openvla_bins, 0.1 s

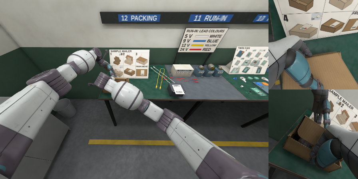R -195 -5 783, 1 62 79, 7 -79 61, 0, tips 21 48 153, 26 65 155, 9 54 85. L -190 -125 867, 53 85 0, -4 3 -100, 64, tips 21 0 154, 21 -116 155, 9 -54 93. Base. Head 0 46. Camera 647, 0 -69 -72

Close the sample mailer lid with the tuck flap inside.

128 130 130 128 128 128 1 128 128 128 128 128 128 128 128 128 128 129 128 130 129 128 141 128 128 128 128 129 128 128 128 128 128 128 128 128 128
